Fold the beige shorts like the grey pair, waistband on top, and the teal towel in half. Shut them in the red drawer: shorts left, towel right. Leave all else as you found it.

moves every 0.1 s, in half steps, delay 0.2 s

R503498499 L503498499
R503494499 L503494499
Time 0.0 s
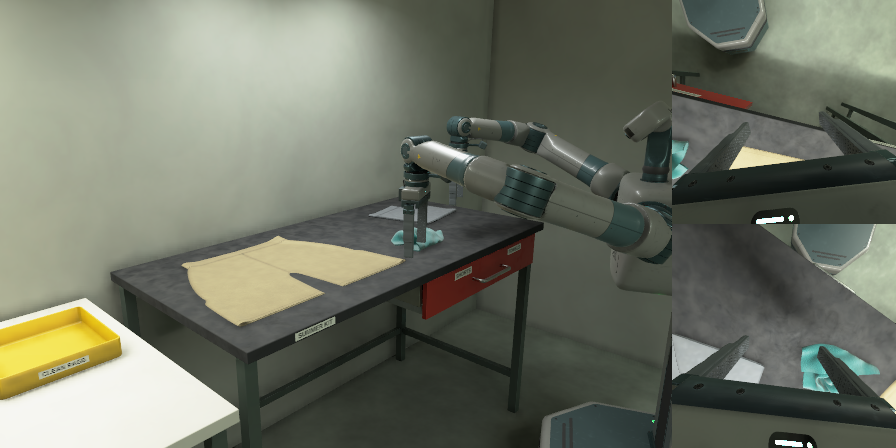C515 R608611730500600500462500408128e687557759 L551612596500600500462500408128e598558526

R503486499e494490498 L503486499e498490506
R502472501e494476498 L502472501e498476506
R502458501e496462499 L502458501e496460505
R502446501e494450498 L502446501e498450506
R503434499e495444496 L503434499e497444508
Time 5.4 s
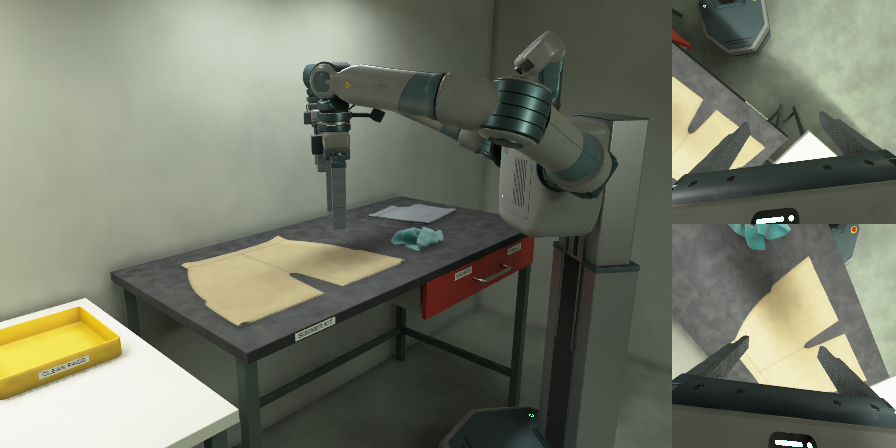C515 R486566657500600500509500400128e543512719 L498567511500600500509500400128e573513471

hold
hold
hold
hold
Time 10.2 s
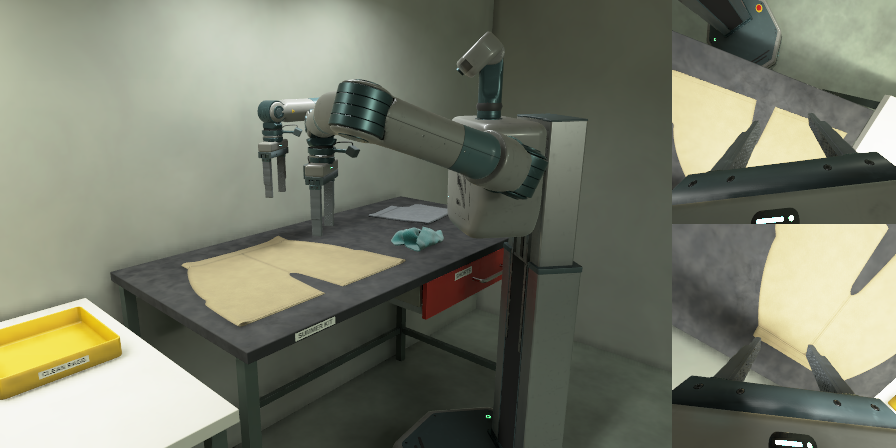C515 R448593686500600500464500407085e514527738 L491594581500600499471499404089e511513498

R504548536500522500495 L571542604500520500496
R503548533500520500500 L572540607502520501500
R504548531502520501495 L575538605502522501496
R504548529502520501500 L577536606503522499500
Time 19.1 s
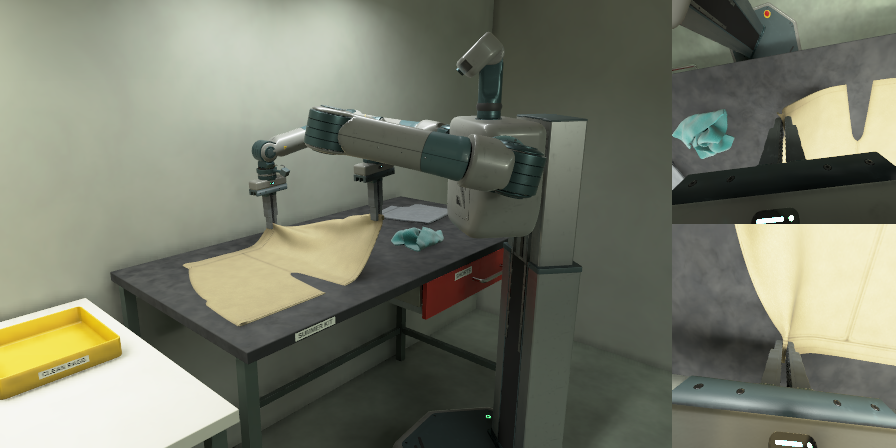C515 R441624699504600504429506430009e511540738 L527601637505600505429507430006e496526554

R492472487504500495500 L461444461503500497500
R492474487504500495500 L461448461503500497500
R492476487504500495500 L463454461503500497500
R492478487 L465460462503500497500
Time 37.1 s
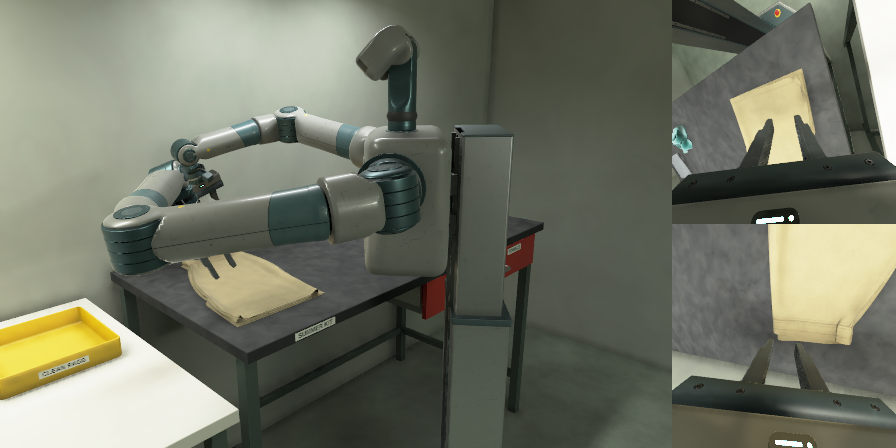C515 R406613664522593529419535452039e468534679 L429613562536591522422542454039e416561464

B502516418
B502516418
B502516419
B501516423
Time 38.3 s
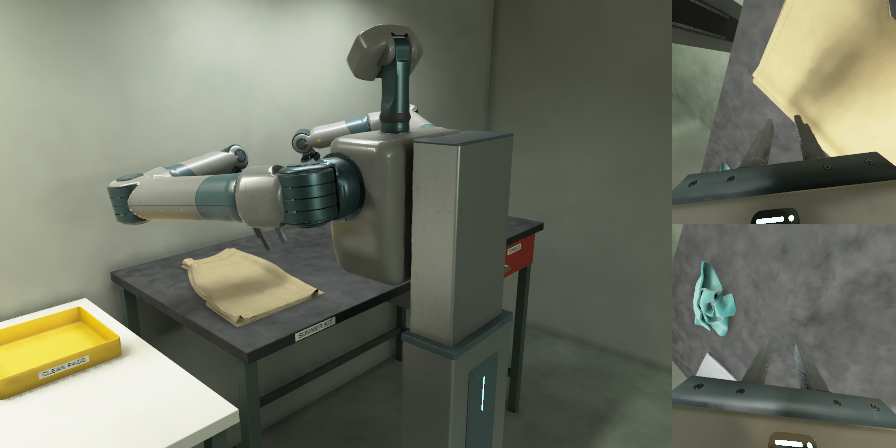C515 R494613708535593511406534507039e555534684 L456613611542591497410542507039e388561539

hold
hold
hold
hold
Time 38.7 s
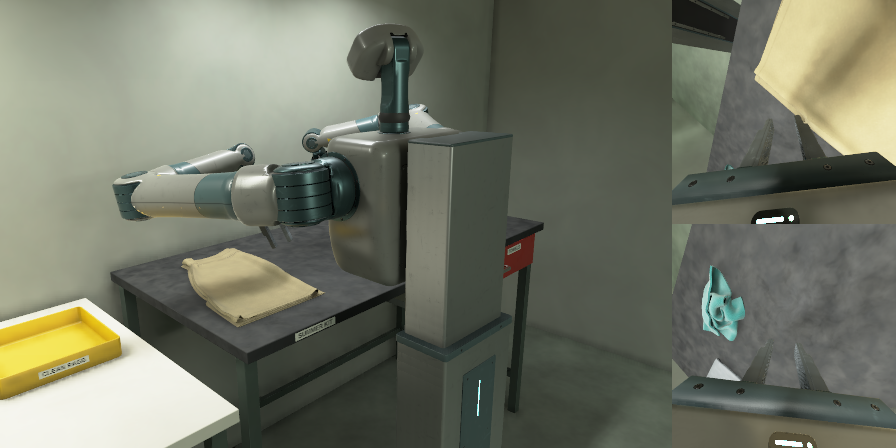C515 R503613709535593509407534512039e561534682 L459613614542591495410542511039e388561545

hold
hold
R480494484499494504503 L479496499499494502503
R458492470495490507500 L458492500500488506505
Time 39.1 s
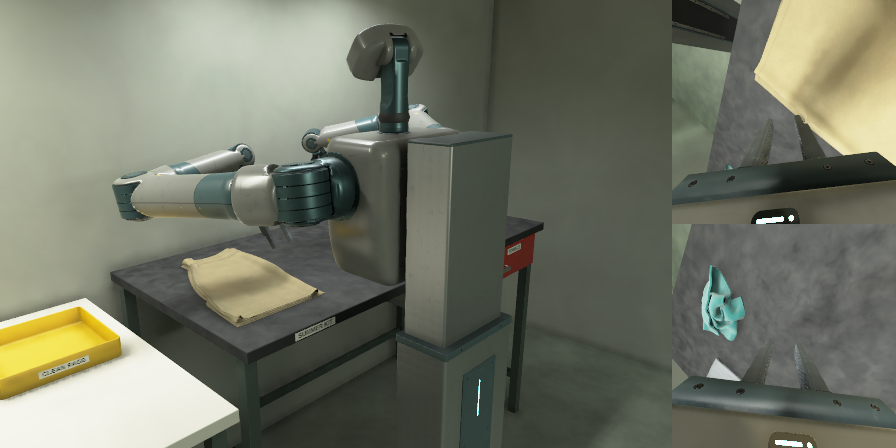C515 R503613709536593509407534512039e561534682 L459613614542591495410542511039e388561544

R434490457494484511500 L435490502499480508500
R421490448493480513503 L423490502499476510500
R411490445493478514500 L413490505499472510500
R404492440490476516500 L406490509498470512505
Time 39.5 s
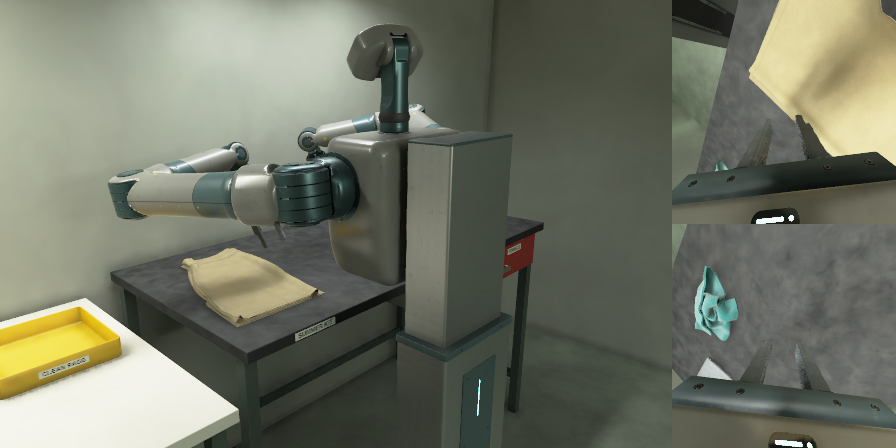C515 R496612705531595509405531505045e558534682 L452612615539592497408539504044e387560542

R394492439490472517500 L398492512499466515500
R387492436490470517505e433504487 L395494515498464516503
R382492437489470519500e431502484 L391494520498462516500
R378494437488468521503 L391494525498462516503
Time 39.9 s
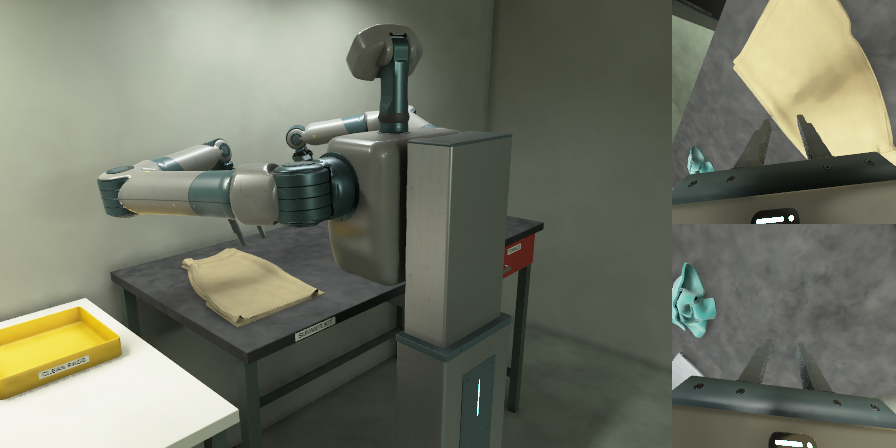C515 R482611697523597508403524492045e551534681 L439611616534594502407534490049e384557536

R377496439488468521500 L391496531498460516500e499474502
R377498441488466521500 L394500536496462516500
R376498443488466521500 L397506540496464516500
R378502448489466519504 L402516542495466513503
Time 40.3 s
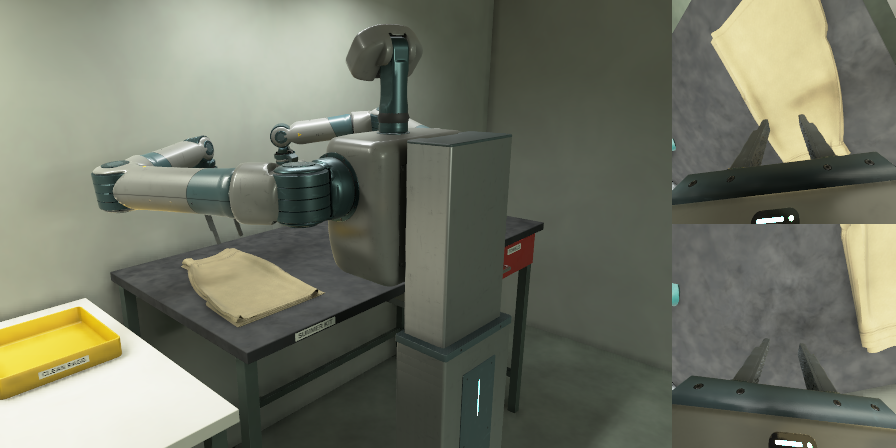C515 R459611686509599504405510471053e540535678 L418611621523597508409525466055e383553533

R383514452493466514500 L406528543496470511500
R388530458494466511500 L410538544494472511500
R395546462495468509500 L417546543495474509500
R400556466495470509503 L423552543495474509500
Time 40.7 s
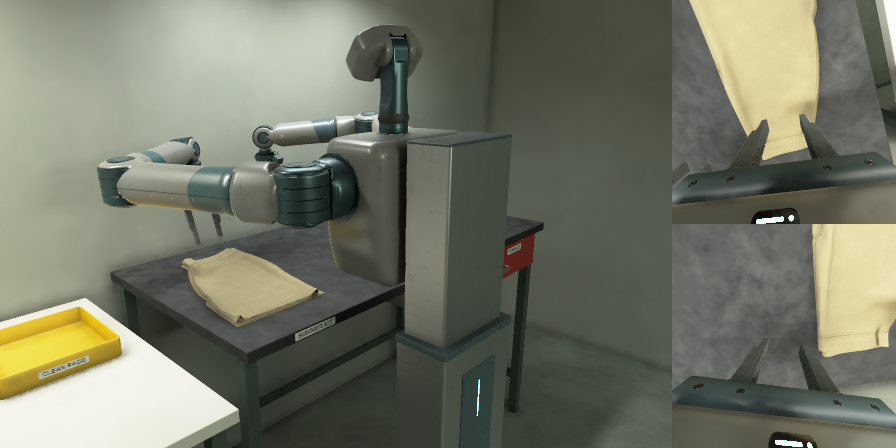C515 R439612677500600499412499453057e527538674 L402614628515598508416518449058e384551537

R410560472497472509500 L433554540497476509500e527518554
R420560476497474508500 L442554539497478509500
R430556481498478506500 L451548536497482508500
R442548484498480506500 L460542530498484506500
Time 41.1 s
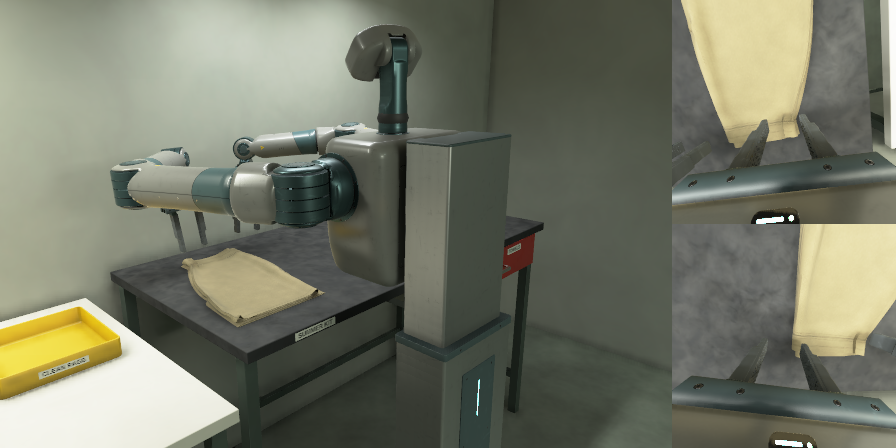C515 R424620673496600496420495440060e512546666 L390621635511599507423513438058e388554545

R461532490 L474528520
R481516493 L488514510
L497502503501498503500
hold
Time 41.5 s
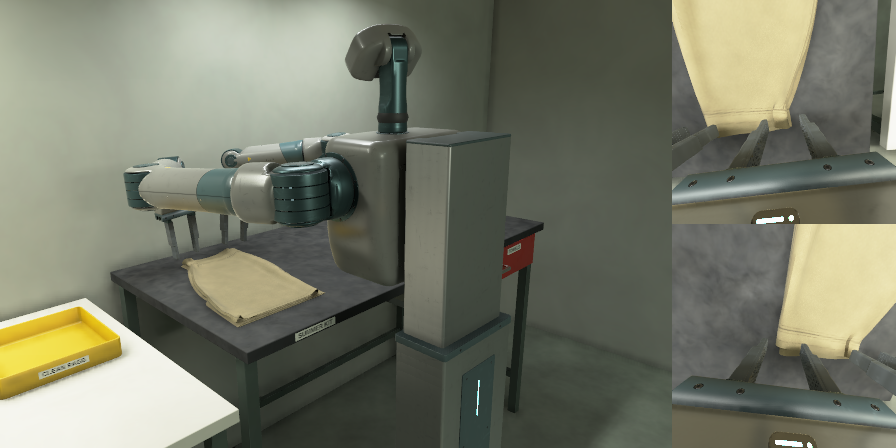C515 R413629670494600493429491430060e501553659 L382629641507600506429509430058e392557552

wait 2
L503498499
hold
R504498499 L506498500
hold
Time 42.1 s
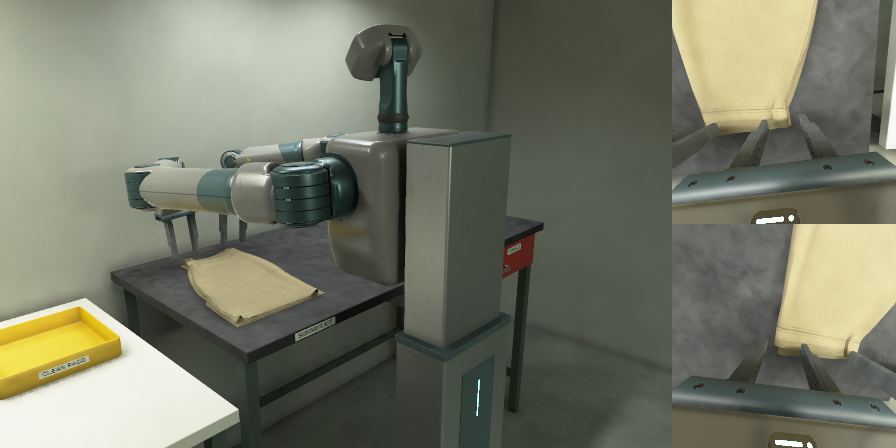C515 R412629670494600494429491430060e501553659 L382629641506600506429509430058e392557552

hold
hold
hold
R503504499 L503504499
R503510497 L505510498
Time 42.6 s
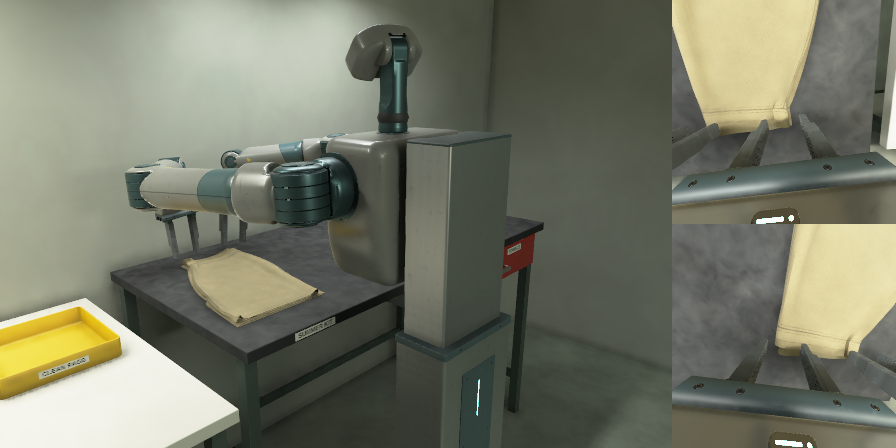C515 R413629670494600494429491430060e501553659 L382629641506600506429509430058e392557552

R503518497503500499500 L505518498499500502500
R504524495 L505522498
R504528495 L504526499497500501500
R504530495 L506530500
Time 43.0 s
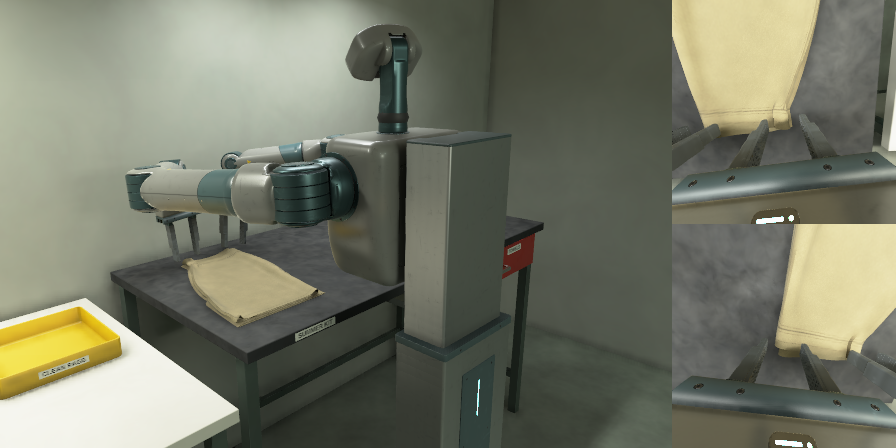C515 R413631670494600494429492430060e501554658 L382632641506600506429509430058e392558552

R504530495501500498500 L506530500
R503528497 L507530498499500502500
R504524495503500499500 L505524498
R503520497 L505520498
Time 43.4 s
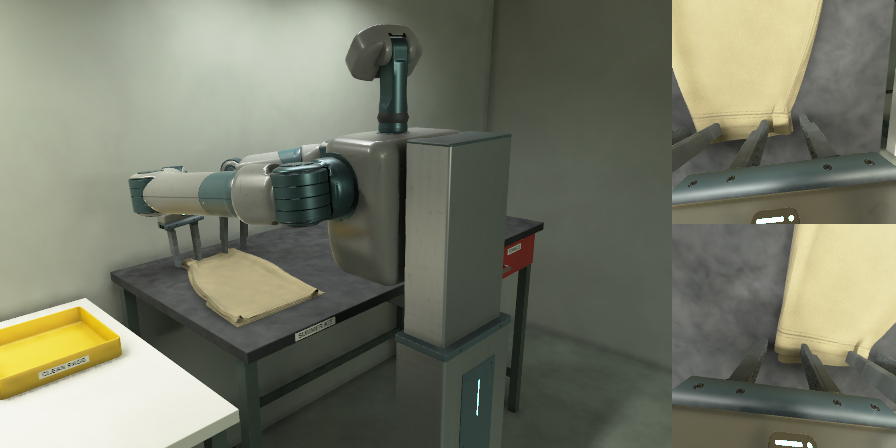C515 R413637669495600495429493430060e500557658 L383637641506600505429508430058e393561554

hold
R505506498
hold
hold
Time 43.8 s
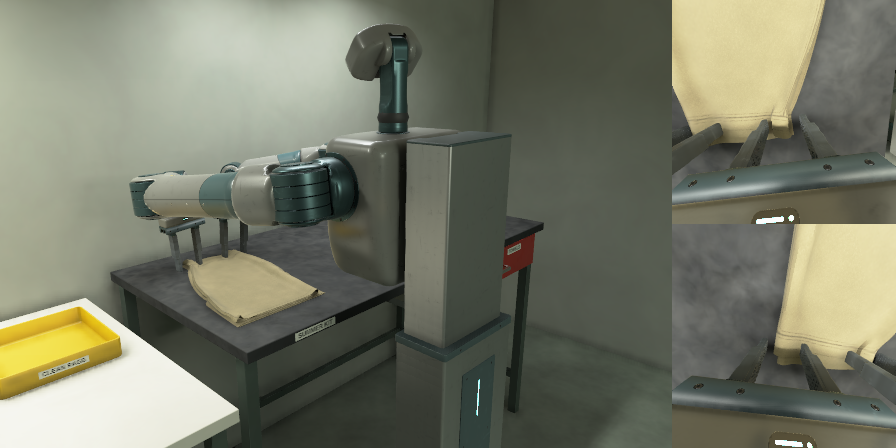C515 R413639669495600496429494430060e500558657 L384639641505600505429507430058e394563554

hold
R501502496500500500496 L504502499498500499497
R499502496500500500491 L506502502500500500492
R499502496 L506502502
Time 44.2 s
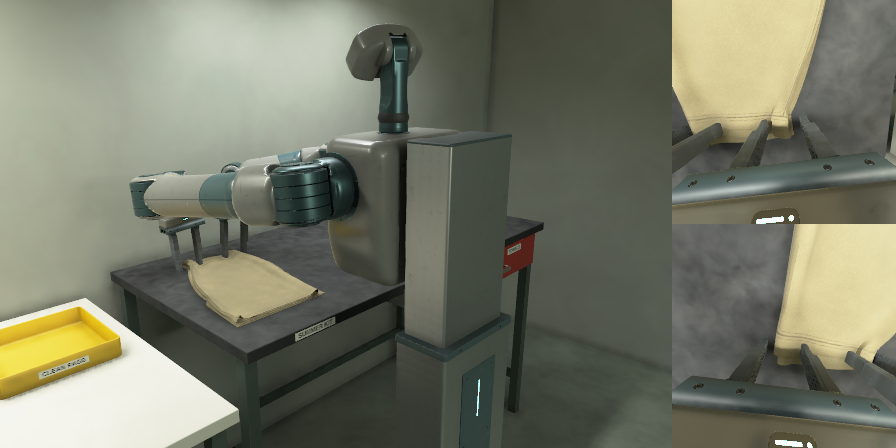C515 R413640669495600496429493430060e500559657 L384640641505600506429508430058e394563554

R499502496498500499494 L506502502500500500495
R498502493 L508502503
R498502493498500499494 L506504502501500498495
R496502492499498502500 L508502503
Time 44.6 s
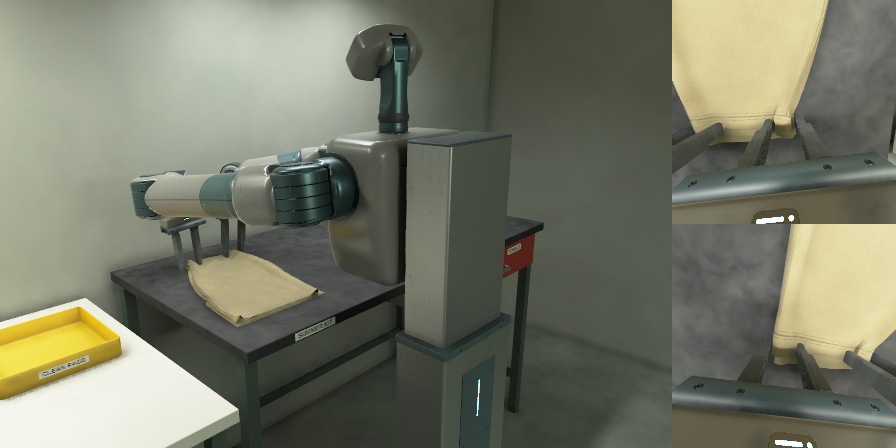C515 R412639668494600495429492430046e499559657 L384639642506600506429508430045e394563554

R498502493499500502495 L508502503501500498494
R498502493 L509502503503500499500
R498502495497500501495 L508504503503500499495
R496502492497500503500 L507504505503500499500
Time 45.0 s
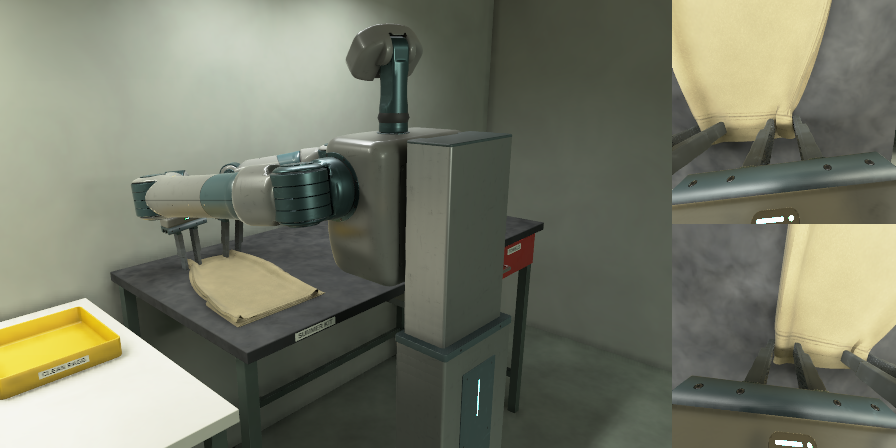C515 R411639667493600494429491430035e499559657 L385639643507600507429510430034e394564554

R498504493497500503494 L506504502501500496495
R496504492497500503500 L507502505503500497500
R498504495497500503494 L508504503504500495494
R496502492494500504500 L507502505504500495500
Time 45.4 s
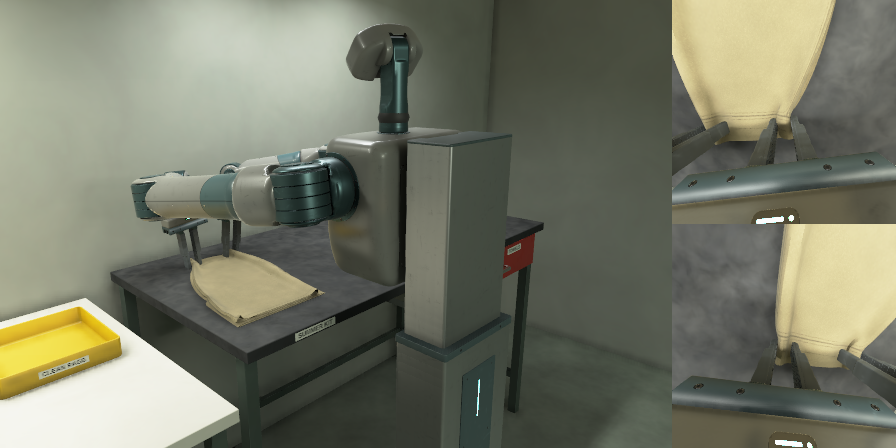C515 R410639666492599492429489431025e499559657 L386639644508599508429512430025e394564554

R498502493494500504490 L508502503504500495490
R496502492496500505490 L509502505503500497490
R498502493497500501493 L509502505503500499493
R498502495499500502493 L507502505501500498493
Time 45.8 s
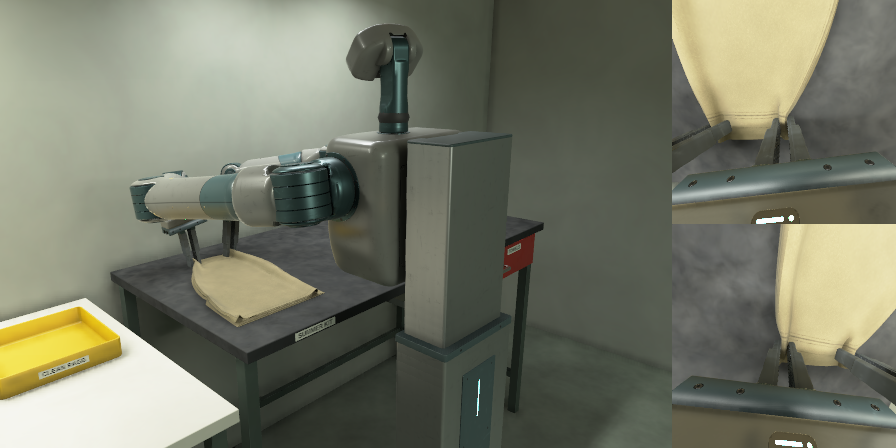C515 R409639665490599490429485431013e500560657 L387639645511599511429515431014e394565553

R499504496500500500495 Le507496509
R501504496500500500495 L504502499
hold
hold
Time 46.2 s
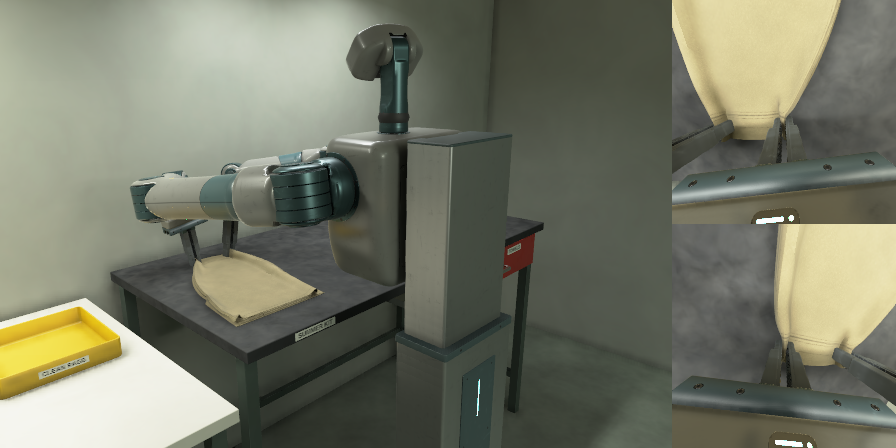C515 R409639665488599489429484431009e500560657 L387639645512599511430516431008e394565554

hold
R503490497501498503500 L505490498502500501500
R504476495502498505500 L506476496505500504500
R507460492504500508500 L508458494507500505500
R510446489506500508500 L510444491509500505500
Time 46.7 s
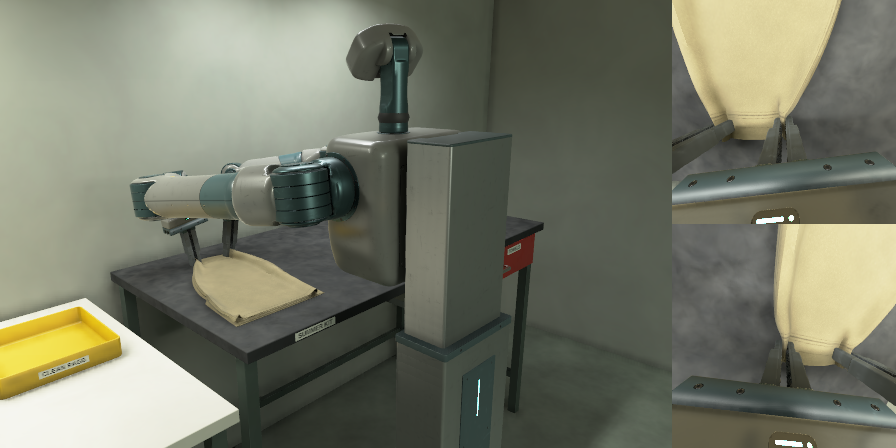C515 R409639665488599489429484431009e500560658 L388639645512599512430516431008e394564553

R514436486507500511500 L514434486511500506500
R516432485509500512500e534454529 L516430485512500508500
R519428481508500513500 L519428481514500509500
R523426478510500514500 L522426480514500509500
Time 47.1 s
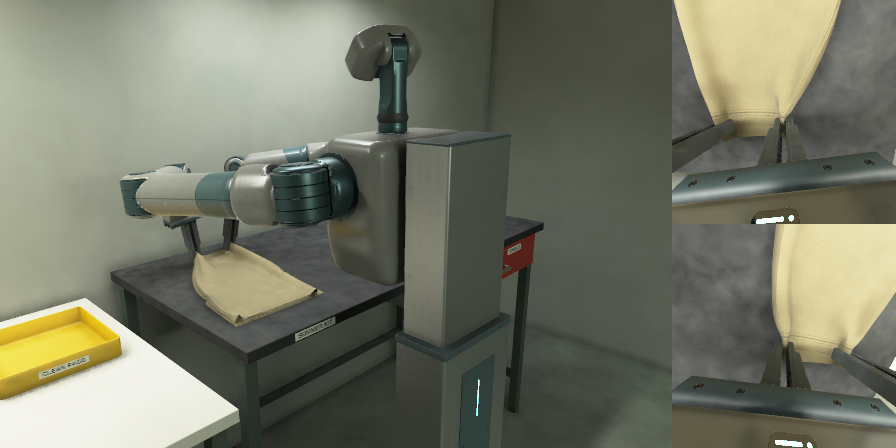C515 R410633664485598492430483430009e506555662 L388633645509598515429517431008e390560548

R524426475510498514500 L523426476516500510500
R527428473512498515500 L527428473515502512500e478466454
R529432472512498515500 L530432470515502512500e479468452
R532438469512500515500 L532436469515502512500e482468455
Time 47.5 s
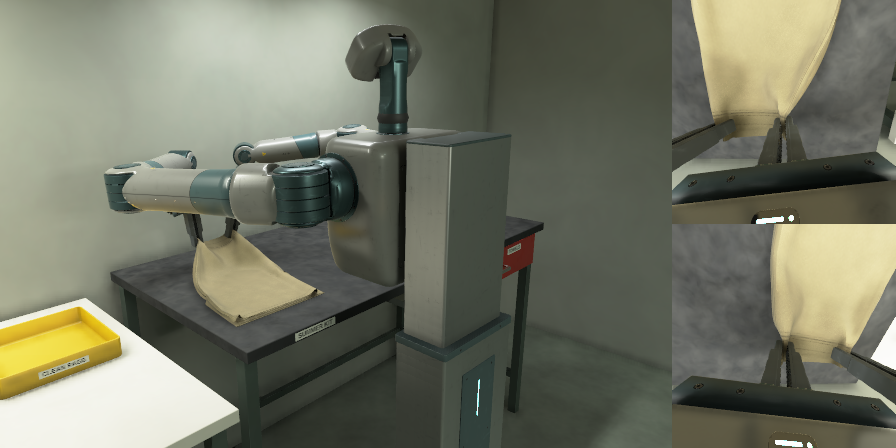C515 R413620660476597498432482429009e514546668 L392620641503597524428519433008e385555540

R532444469512500515500 L532444469515500512500
R532450469510500514500 L530450470513500511500
R529456472509498512500 L529458472512500508500
R526466475507498509500 L526464475510500508500
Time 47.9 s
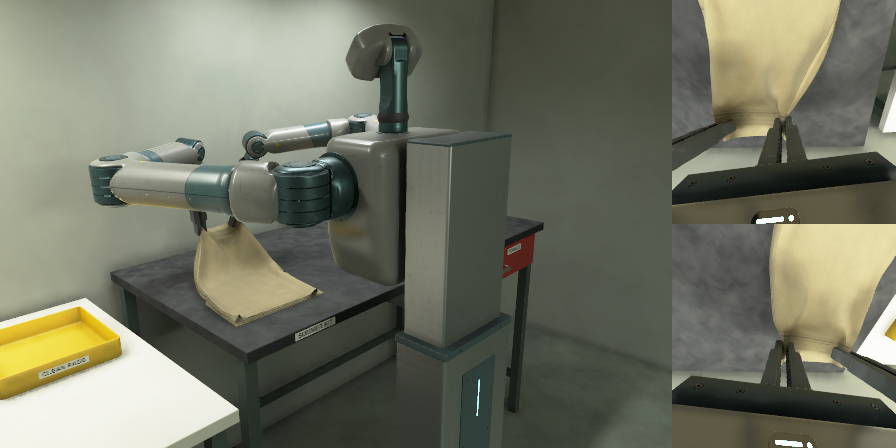C515 R417609656468594505434481428009e522539672 L396609636496594533426519435008e382549531

R517476483 L519476483
R510488491
hold
hold
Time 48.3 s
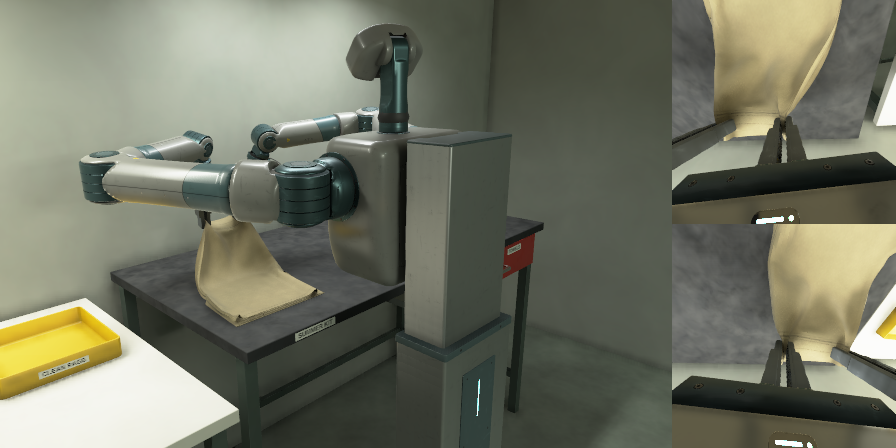C515 R421603652462592509435481426009e527535674 L400603632491592538426520436008e380546526

hold
B494500500
B484500500
B471499500
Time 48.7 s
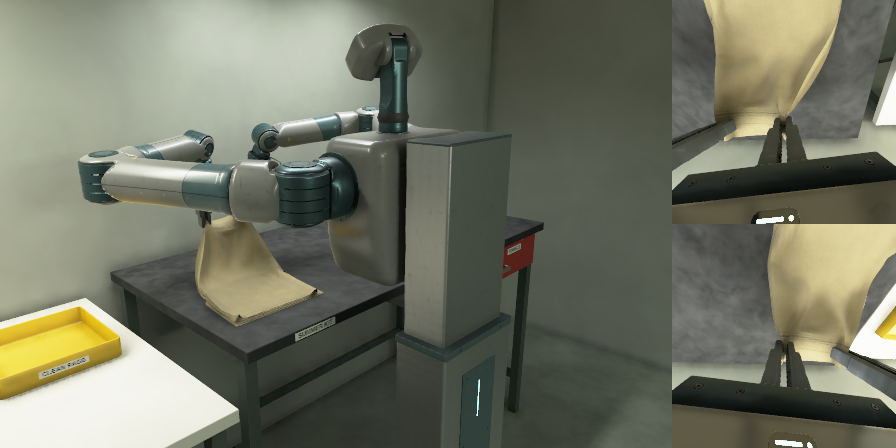C515 R421603651462592509435481426009e527534674 L401603632491592539426520436008e380546525

B460499500
B450499500
B443499499
B437499499
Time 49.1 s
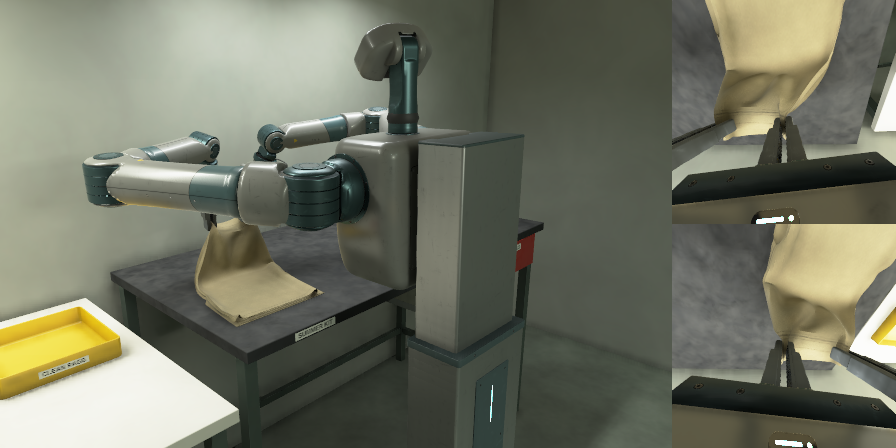C515 R429603644462592509435481426009e535534666 L408603625491592538426520436008e387546518

B434499500
B432499500
B433499500
B436499500
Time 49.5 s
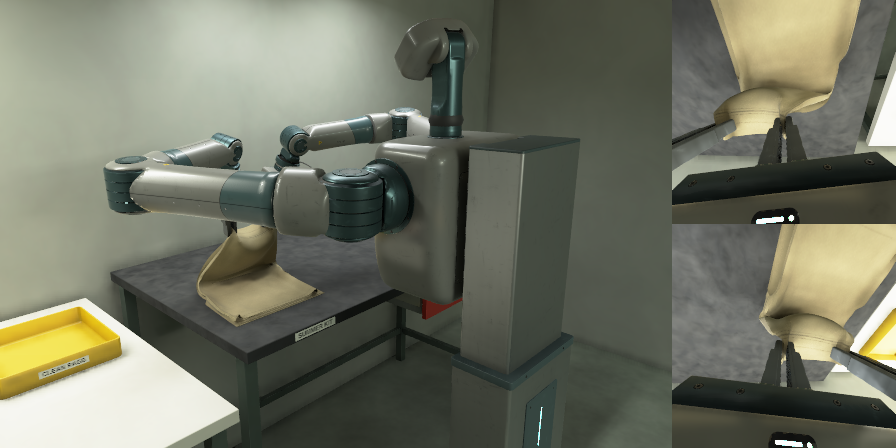C515 R445603628462592509435481426009e553534648 L424603609491592538425520436008e405546499

B442499500
B449499500
B458499500
B469499500
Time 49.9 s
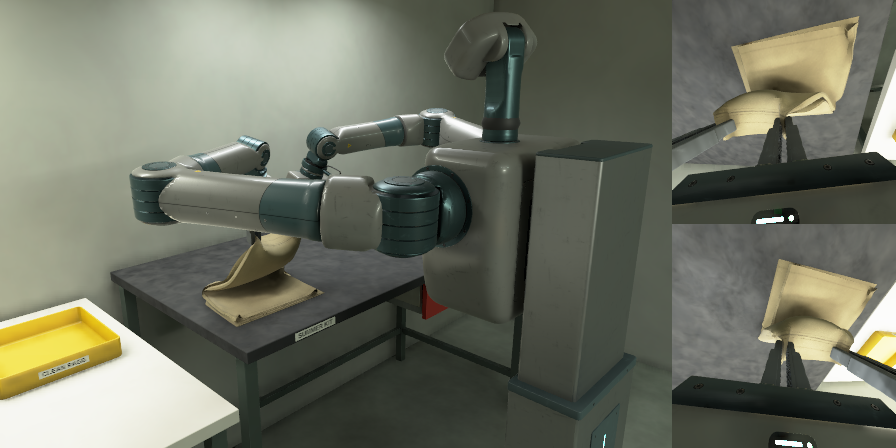C515 R466603606462592510435481426009e572534628 L445603586491592539425520436008e424546480

B480499500
hold
hold
hold
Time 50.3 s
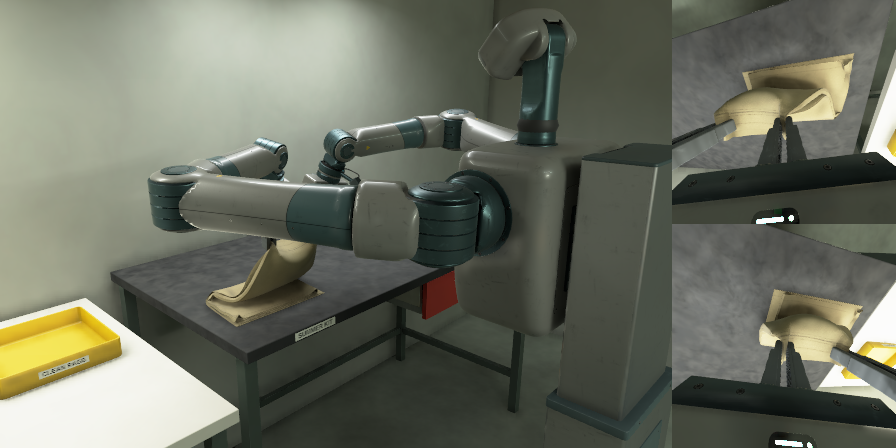C515 R476603596462592510435481426009e581535618 L455603576491592539425520436008e434547470

hold
hold
hold
hold
